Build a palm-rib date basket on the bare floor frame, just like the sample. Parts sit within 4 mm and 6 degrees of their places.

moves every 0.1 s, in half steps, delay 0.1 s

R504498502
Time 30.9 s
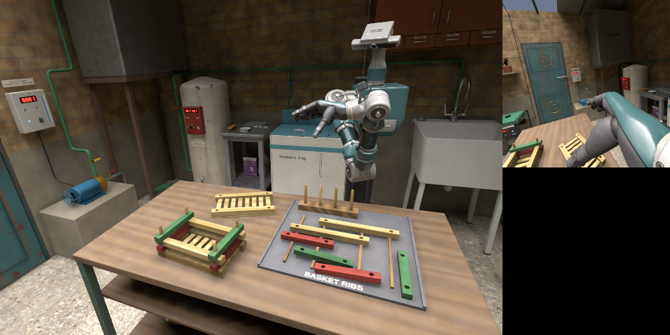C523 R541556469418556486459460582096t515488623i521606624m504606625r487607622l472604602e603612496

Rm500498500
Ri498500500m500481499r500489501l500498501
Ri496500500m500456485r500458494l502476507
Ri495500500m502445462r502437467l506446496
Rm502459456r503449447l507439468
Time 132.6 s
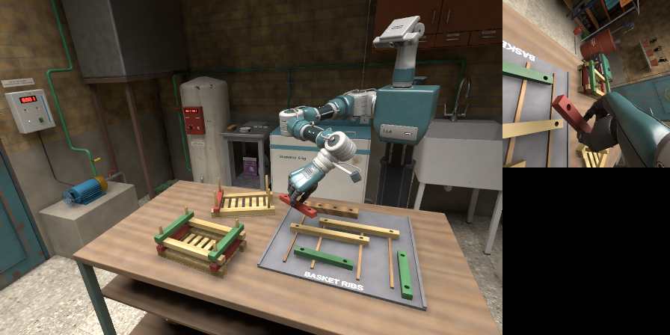C523 R528612446480592535409497458008t515531624i516563625m506543566r491541559l480538554e538566520

R456476604504540502500e476478567
R456476606504540502500e478454565
R454476606504538502500
R454480606502536502500
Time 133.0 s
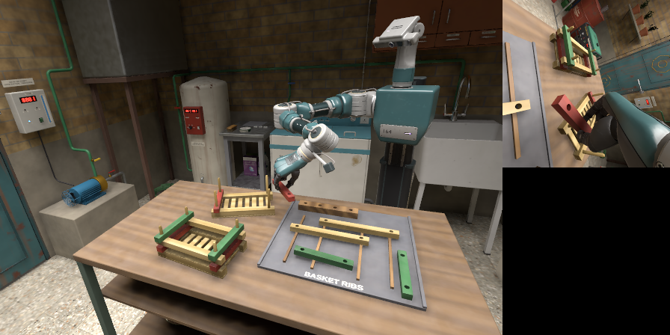C523 R519608467489591541402496483008t515531624i516563625m506543566r491541559l480538554e533560533

R456486600502530502500
R461494592502526502500
R472506573502518502500
R481516549502510500500
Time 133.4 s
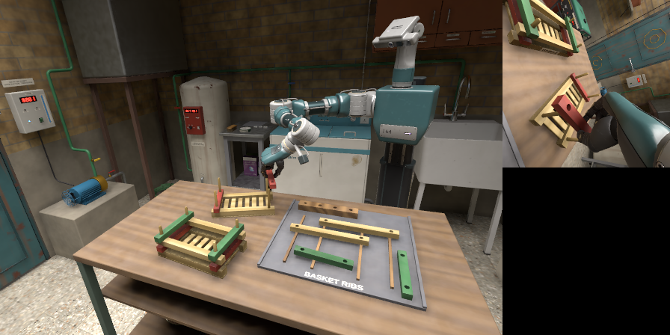C523 R511607486496590542400495501008t515531624i516563625m506543566r491541559l480538554e532560547

R493514524502504500500
R500506508
hold
hold
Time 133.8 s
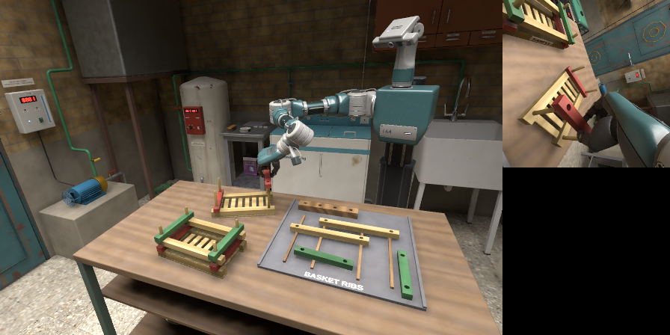C523 R510609489497590543400495503008t515531624i516563625m506543566r491541559l480538554e532561550

hold
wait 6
R506504494506498500500
R506508492512496501500e499490476
R506510492512496501500e501488478
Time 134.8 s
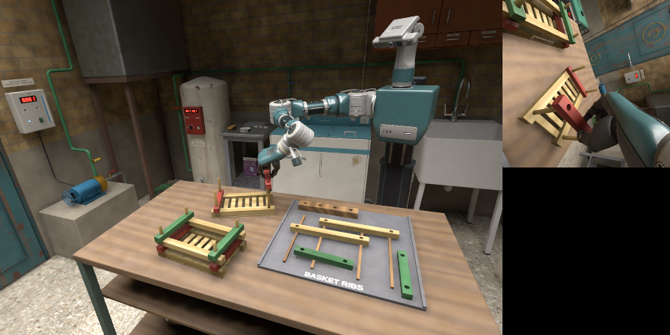C523 R510610488496588547400495502008t515531624i516563625m506543566r491541559l480538554e532560547

R502506498
R502506502
R502512504e498490498
R502506504e498484502
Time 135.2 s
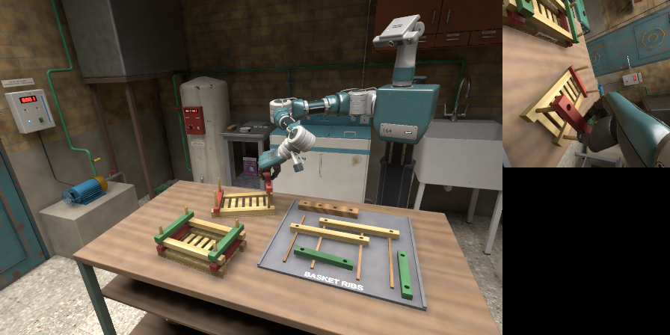C523 R510612488496587549400495501008t515531624i516563625m506543566r491541559l480538554e532559546

R504500506e498486506
R506500508496500502500
R504504506494500502500
R502504504492500500500
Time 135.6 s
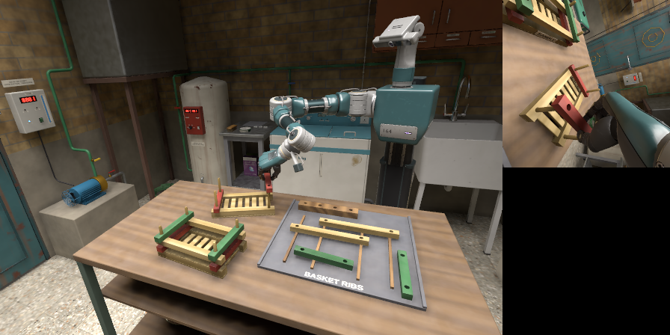C523 R510613489495588547400494501008t515531624i516563625m506543566r491541559l480538554e532557548

R502502500492500500500
hold
R504500500
hold
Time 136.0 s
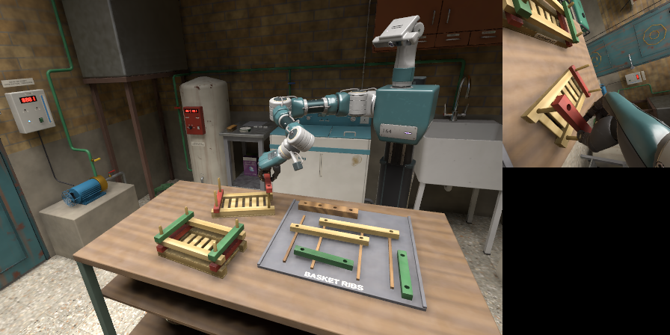C523 R510613489495590544400494501008t515531624i516563625m506543566r491541559l480538554e532558549

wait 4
R502514502e498494496
R500532502500502500500e498498494
R500542502
R502542500500502500500
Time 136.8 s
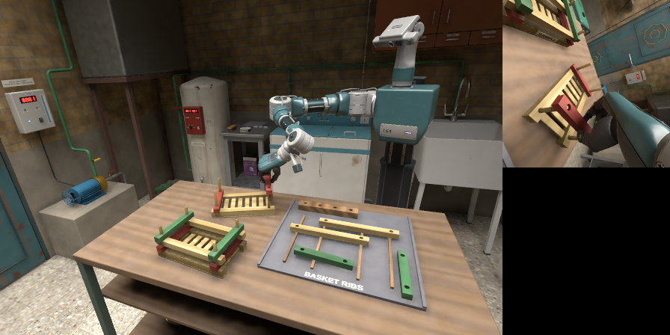C523 R510618489496590544400495502008t515531624i516563625m506543566r491541559l480538554e532558548

R502540500
R502542500
R502542500
R504540502
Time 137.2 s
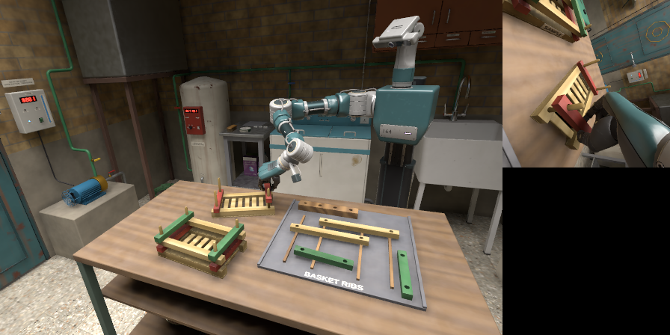C523 R509626489496590544400495502008t515531624i516563625m506543566r491541559l480538554e532562547

R502530502500502500500
R502520500
R502510498
hold
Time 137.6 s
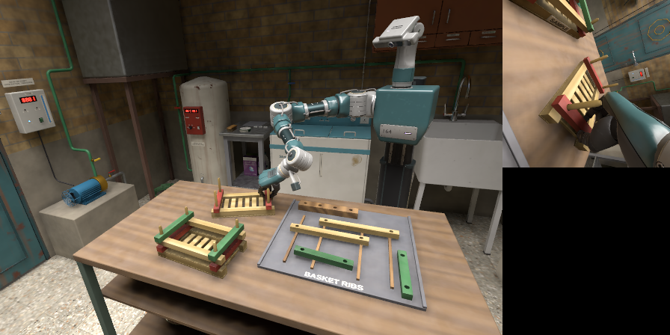C523 R509632489497590544400495503008t515531624i516563625m506543566r491541559l480538554e532564546

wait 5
Rt501505499i501495499l499500500
R504496502t499500500i500499500l500500501
Rt500499500i500501500l501500500
R502496500t500498500i500502500l501500500
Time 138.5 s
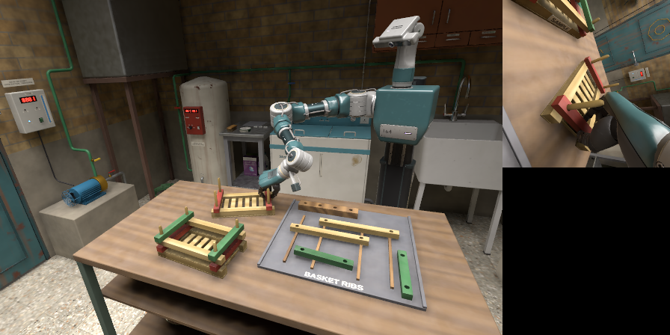C523 R509632490497590544400495503010t515529625i516564626m506543566r491541559l479538554e532564546

Rt500498500i500502500
R504492498t500498500i500503500
R510472501502498500500t500494500i499507500m500500502r500500502l500500501
R522452499504494500500m500501504r500498503l500500503
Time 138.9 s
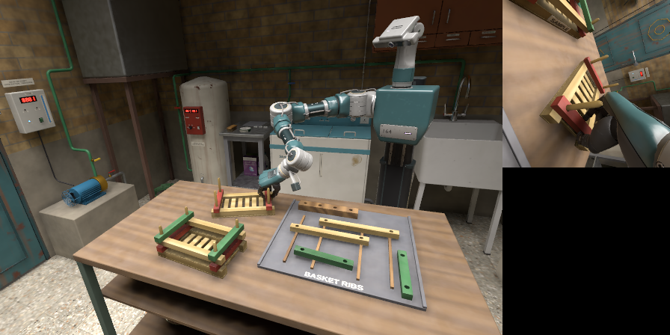C523 R510630489497589545400495503015t515526625i516568626m506543566r491541559l479538554e532563547

R554452495508484500500m500500506r500498503e498474496
R589466489514474501500m500500506r500499503e499468476
R605482482520468501500m500499504l500500501
R604490472520466501500m500500502r500500502l500500501
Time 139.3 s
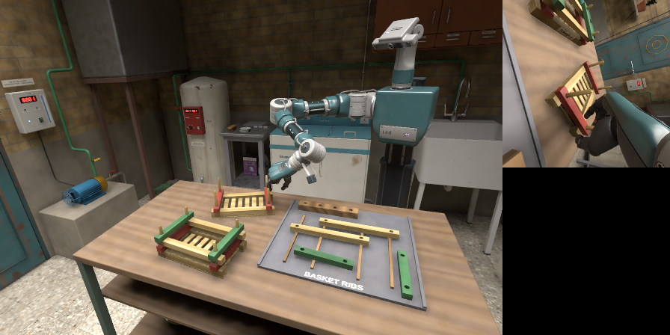C523 R524623488489586551401495487021t515522624i515572626m506543573r491539563l479538557e532558542

R596500463520466501500m500500501
R589500455518466503500r499500502l500501501
R583500446512464501500
R580500438506460498500r500501501l500501501
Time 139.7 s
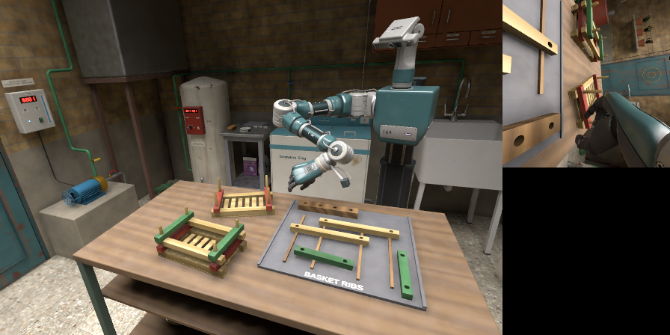C523 R541623479474579556407496463021t515522624i515572626m506543574r490539565l479538558e535560528

R576500436502460498500r500501501
R574500434500460498500l500500501
R570498430500460498500
R568498428500460498500
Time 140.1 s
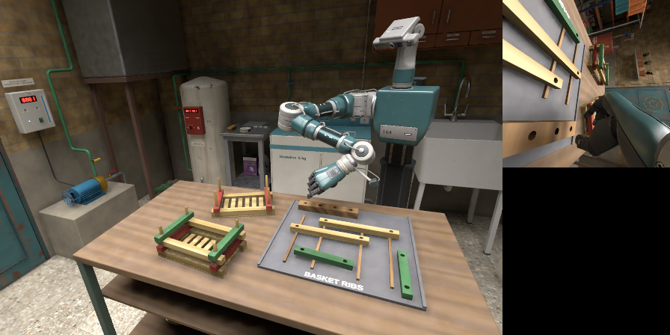C523 R555623466461579548421498439021t515522624i515572626m506543574r490540566l478539559e539560515

R564496429496462494500
R564498433491464487500
R562498433489466483500
R564502431489466483500
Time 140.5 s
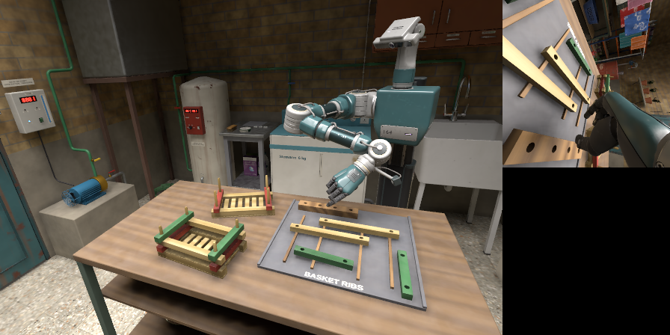C523 R567623451456583534439500421021t515522624i515572626m506543574r490540566l478539559e543561507

R564504425489466483500
R562510427491468483500
R549520441495478488500
R534528458496486492500
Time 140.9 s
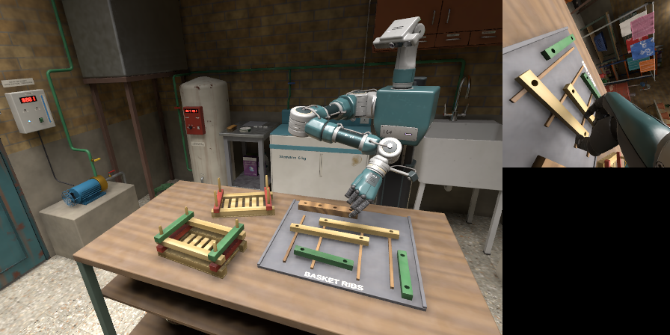C523 R578625436459589520457500410021t515522624i515572626m506543574r490540566l478539559e547563502

R519522479
hold
hold
hold
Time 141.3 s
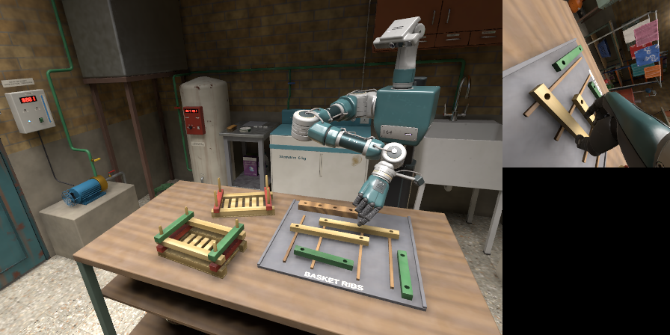C523 R581628434460590518459500409021t515522624i515572626m506543574r490540566l478539559e548565500

hold
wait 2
R498512502
R496526504498500502500
R496532504
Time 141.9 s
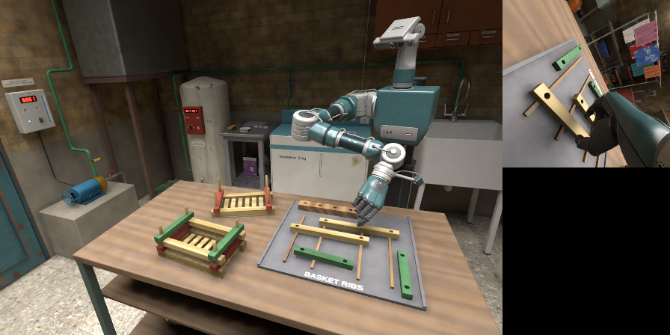C523 R580630434460590518459500409021t515522624i515572626m506543574r490540566l478539559e548567501

R498526504
R498520502
R500516502
hold
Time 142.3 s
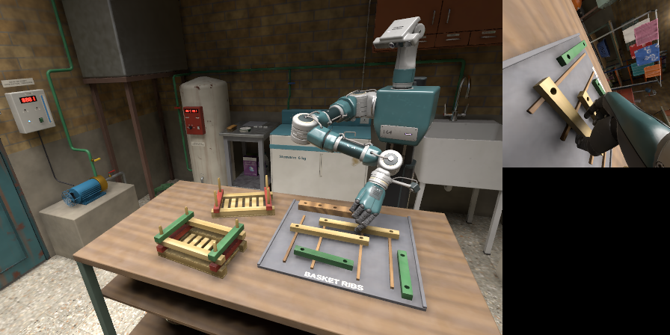C523 R579634434460590517459499409021t515522624i515572626m506543574r490540566l478539559e548569501

hold
R502500500
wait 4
Rt500505500i500494500
hold
Rt500505500i500493500
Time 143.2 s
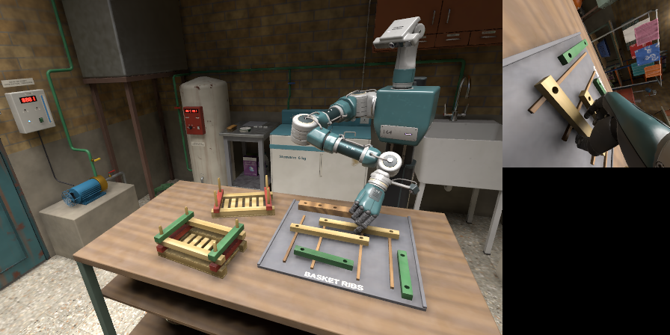C523 R579635434460590517459499409017t515524625i515570626m506543574r490540566l478539559e548570502

Rt500505500i500493500
Rt500505500i500493500
Rt500504500i501493500
Rt501502499i501495498
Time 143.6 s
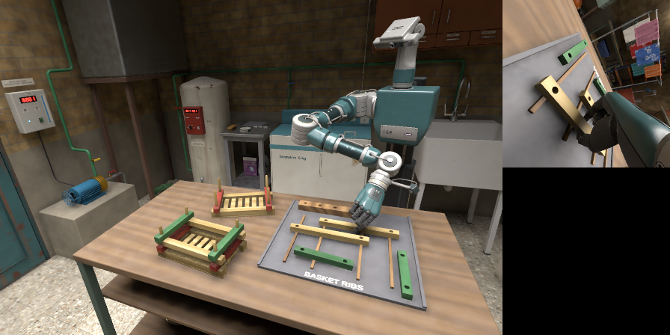C523 R579635434460590517459499409009t515529625i515563626m506543574r490540566l478539559e548570502

Rt501507498i501492497m500500499r500500499l501501499
Rt501511496i501489496m500500497r500500497l501500497
Ri502490497l501500497
Rt501511497m500500497r500500497l501500497
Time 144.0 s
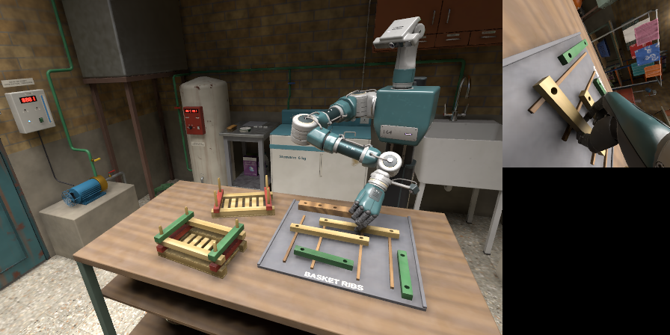C523 R579635434460590517459499409008t515529624i515561625m506543572r490540564l479539558e548570502

Rm500500497r500500497l501500497
Ri501490497m500500497
Rm500500497r500500497l500500498
hold
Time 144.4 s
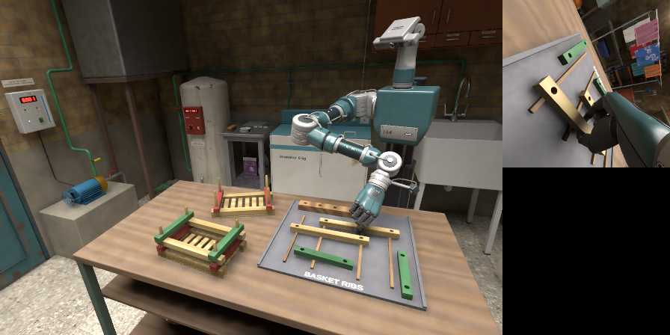C523 R579635434460590517459499409008t515529624i516561625m507543568r490540561l479539554e548570502

Rm500500497r500501498l501499500
hold
hold
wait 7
R504482500
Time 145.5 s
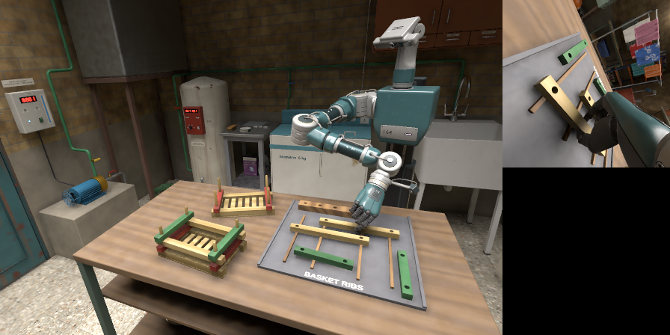C523 R579635434460590517459499409008t515529624i515561625m507543565r491540559l480538554e548570502

R502464504
R493450520500498500500e483466519
R482448539500496502500
R468454566500494500500
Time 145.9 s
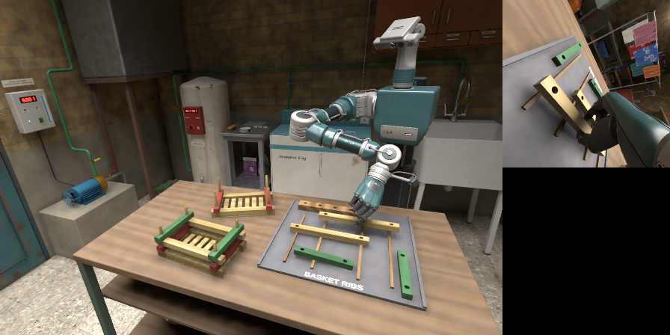C523 R577627438459590517460499408008t515529624i515561625m507543565r491540559l480538554e545564505

R459464588500492500500
R447474597502490500500e445474617
R441478595502490500500e453474628
R431480586502490500500e462478638
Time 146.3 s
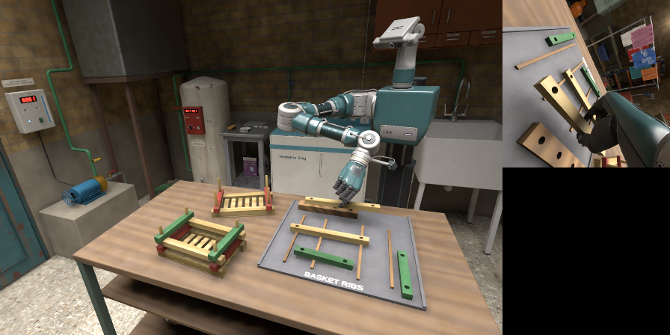C523 R567621456458590514466499406008t515529624i515561625m507543565r491540559l480538554e535559527

R424480580500490500500e476482649
R416478573500488500500e490482654
R412478567500488500500e501488656
R407478561500488500500e514488651
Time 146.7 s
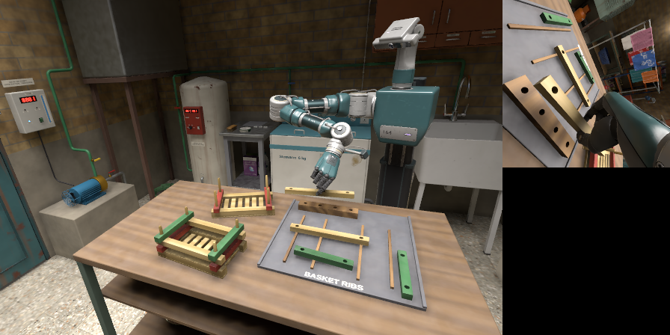C523 R550617471457590511474499403008t515529624i515561625m507543565r491540559l480538554e532556557

R405480557500488500500
R403478555500488500500
R403478555500488500500
R401478553500488500500
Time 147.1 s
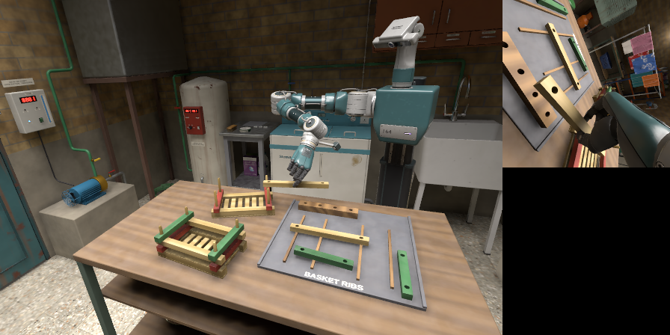C523 R530613482457590507482499402008t515529624i515561625m507543565r491540559l480538554e538556582

R401478553500488502500
R403478553500488502500
R403478553500488500500
R403480553500488500500
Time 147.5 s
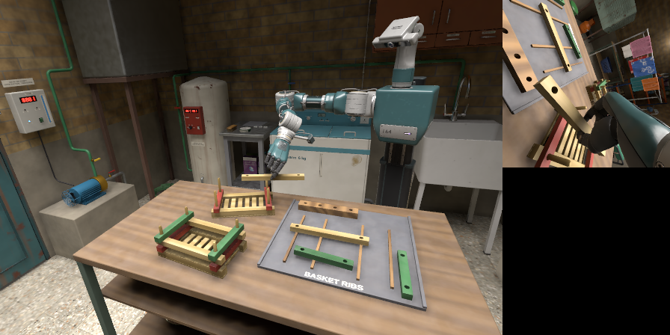C523 R510609492456590503490499400008t515529624i515561625m507543565r491540559l480538554e544557595

R403482551500488502500
R407488549500490502500
R415494545500492502500
R436508537
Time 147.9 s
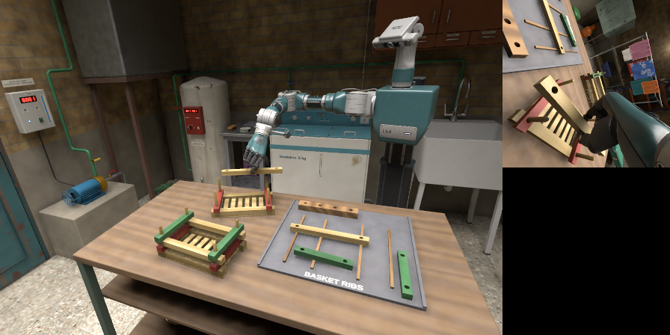C523 R491607502456590500497498400008t515529624i515561625m507543565r491540559l480538554e547558599

R459516524
R481514513502498500500
R496504504
hold
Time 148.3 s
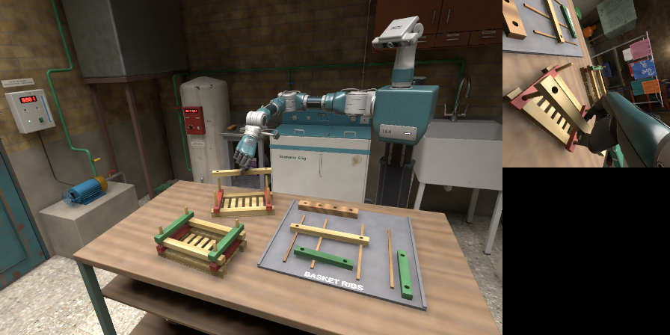C523 R484609505456590500498499400008t515529624i515561625m507543565r491540559l480538554e546558599

hold
hold
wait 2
R506506498498500500500
R508510496
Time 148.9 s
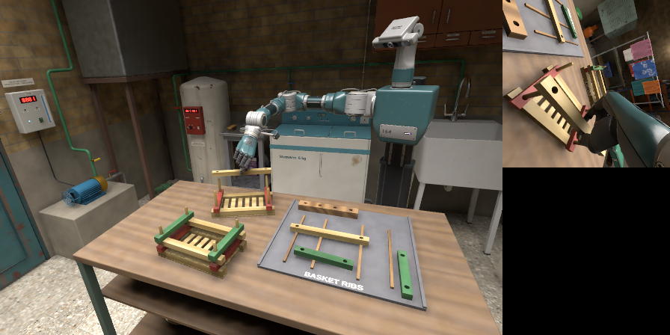C523 R485610505456590499498499400008t515529624i515561625m507543565r491540559l480538554e546558599

R508512498498500502500
R504506498
R504506500
R502506500
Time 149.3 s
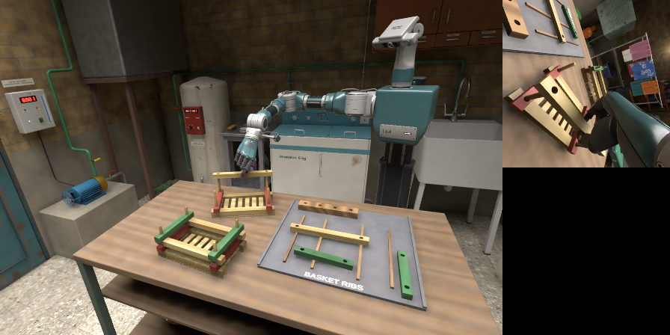C523 R485612505455589499498498400008t515529624i515561625m507543565r491540559l480538554e547558599

R504510500
R502510500
R504506500
hold
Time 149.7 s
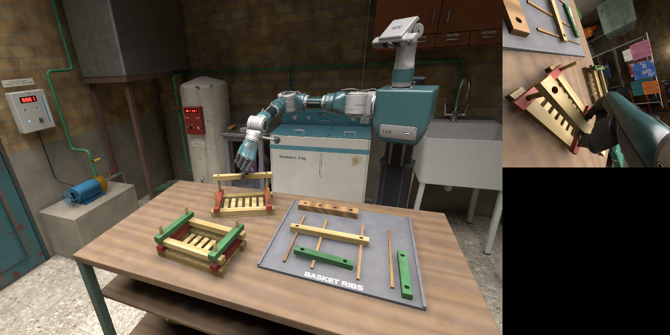C523 R485614505455589499498498400008t515529624i515561625m507543565r491540559l480538554e546558599

hold
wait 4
R504514500
R502530500502500500500
R502542502
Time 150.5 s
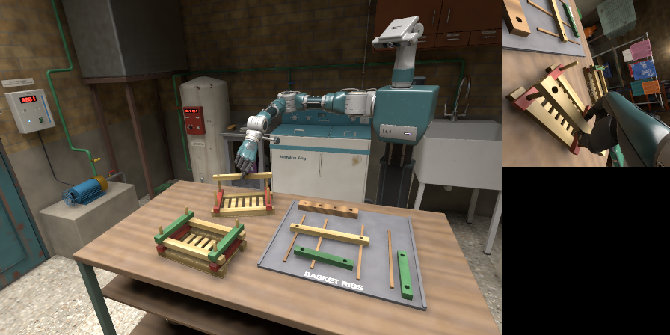C523 R485616505455589499498498400008t515529624i515561625m507543565r491540559l480538554e546558598

R502540500
R504540502
R504538500
R504530500
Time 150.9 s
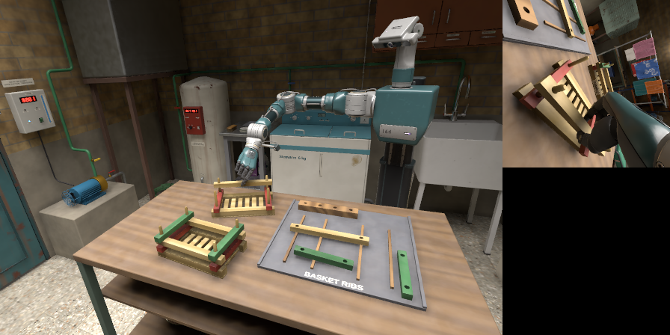C523 R485624505455590499498499400008t515529624i515561625m507543565r491540559l480538554e545559597

R504520498
R504510500
hold
hold
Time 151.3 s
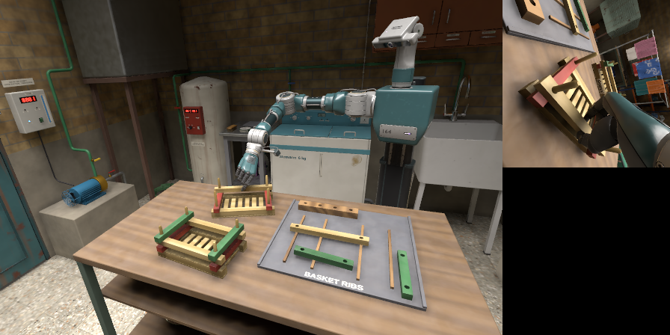C523 R485628505455589499498498400008t515529624i515561625m507543565r491540559l480538554e545559596

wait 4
R504498498t501505499i501495499l500500501
R504496498t501500500i500499500l500500501
Rt500499500i500501500l501500500
Rt500498500i500501500l500500499
R504496500t500498500i500502500
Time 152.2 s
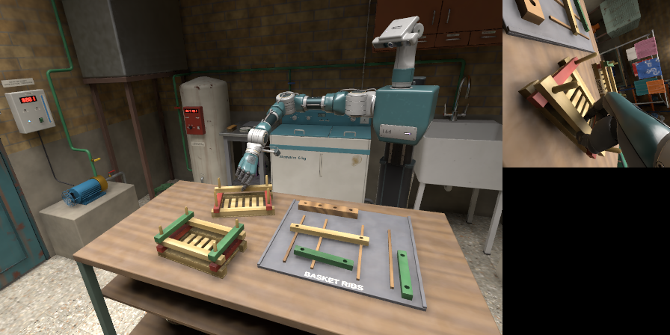C523 R485628505455590499498499400011t515527624i515563626m507543565r491541559l480538554e545559596

R504490500t500498500i500503500
R504470500t500494500i500509500m500500502r500500502l500500502
R506446496500502502500t500496500m500500505r500500504
R515420489500504508500t500497500m500500506r500499504l500501504
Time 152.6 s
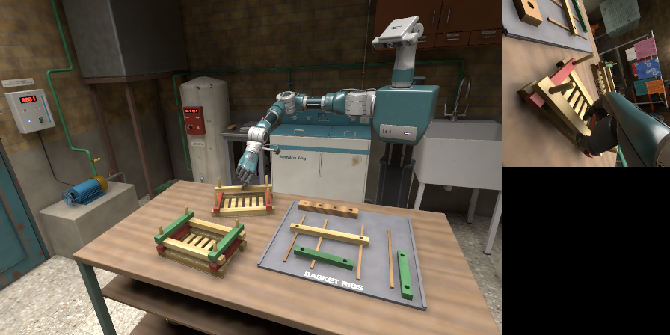C523 R485623505455589499498498400019t515523624i515571626m507543567r491540560l479538555e546559597

R527408475501508514500m500500506r500498503
R544414456501510518500r500500502l500501503
R562436437503510518500m500500503r500500502l500500502
R574466422503512518500
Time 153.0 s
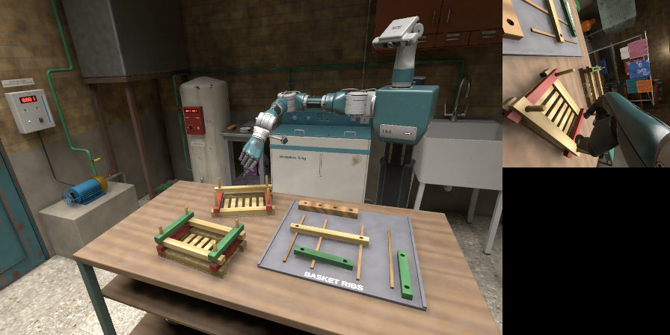C523 R492607497446584503492499400021t515522624i515572626m507543573r491540564l479539559e545558597

R579490416503512516500r499500502
R581510414501512512500e460498424
R579518416500512508500r500501501e459498412
R581524418500514504500e461500400
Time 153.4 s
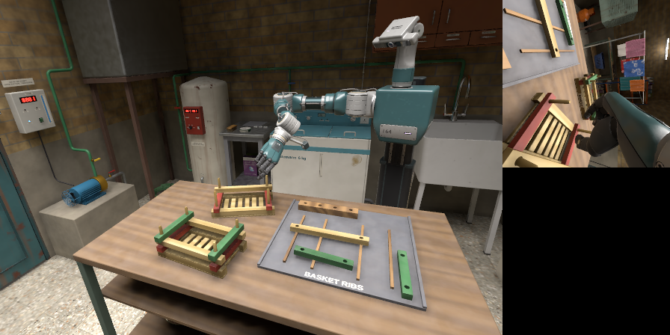C523 R507607481439579509484499401021t515522624i515573626m507543574r490540566l478539559e538557582

R581526418500514502500e466504390
R579524416500512500500
R579522416500512500500
R579522418500512500500
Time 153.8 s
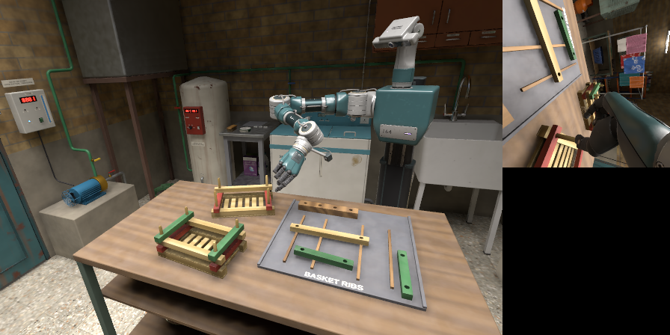C523 R522612464440579514475499403021t515522624i516573626m507543574r490540566l478539559e532559558

R581524418500514500500e501516368
R579522416500512500500e511514368
R579522416502512500500e521514369
R579524418502510502500
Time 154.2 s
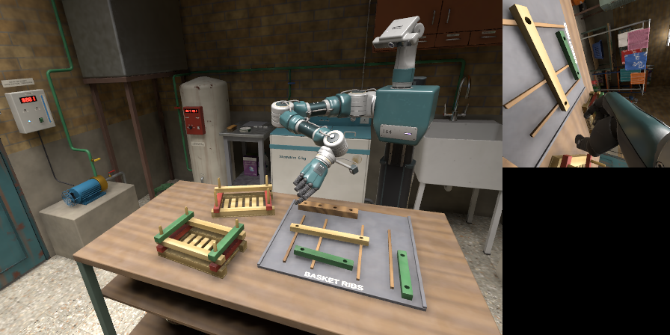C523 R538617448442579520467500406021t515522624i516573626m507543574r490540566l478539559e534562532

R578526420502510504500
R574530424502510504500
R566534428502508504500e552526401
R551538445500506504500e544522426
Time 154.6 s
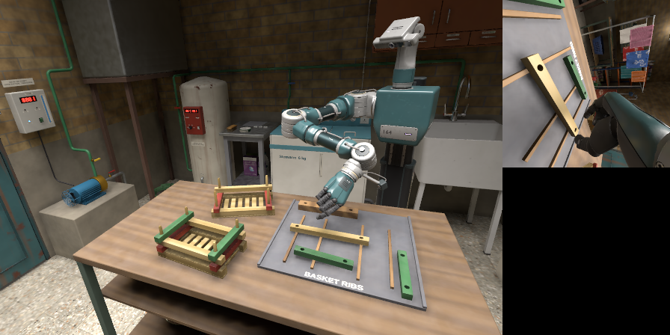C523 R552623433442577526460500408021t515522624i516573626m507543574r490540566l478539559e543568509

R532538464
R515526485
R506510496500500500500
hold
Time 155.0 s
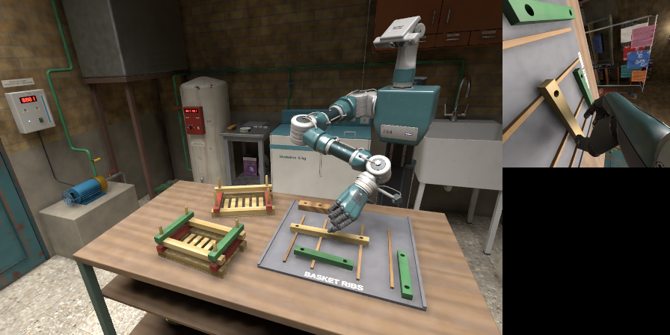C523 R556628428441576526459500409021t515522624i516573626m507543574r490540566l478539559e547570503

hold
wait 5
R500498500
hold
hold
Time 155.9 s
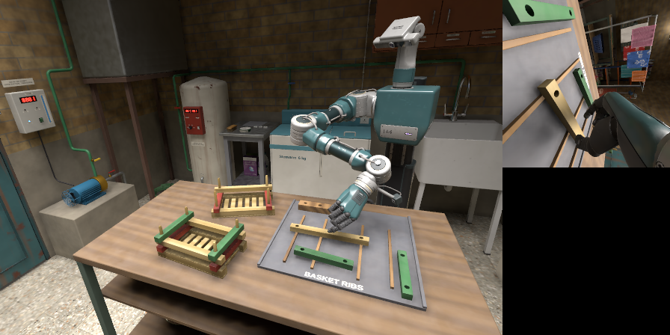C523 R556628428441576526459500409021t515522624i516573626m507543574r490540566l478539559e547570503

hold
R498512502
R494524504
R492530504
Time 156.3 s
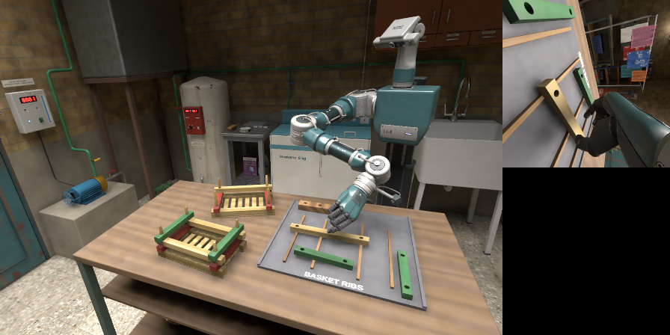C523 R555630428441577526459500409021t515522624i516573626m507543574r490540566l478539559e547572503

R494526504
R498520502
R498516502
R500508502
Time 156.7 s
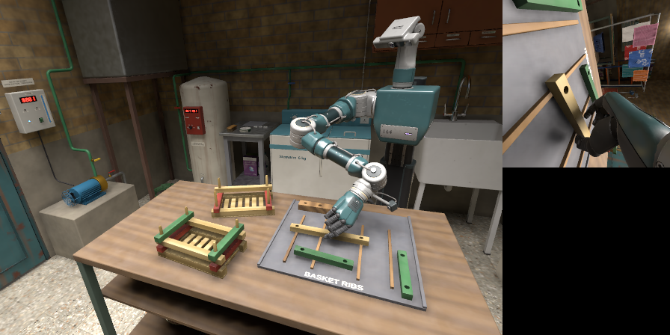C523 R553635428441577526459500409021t515522624i516573626m507543574r490540566l478539559e547574504

hold
hold
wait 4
Rt500504500i500494499
hold
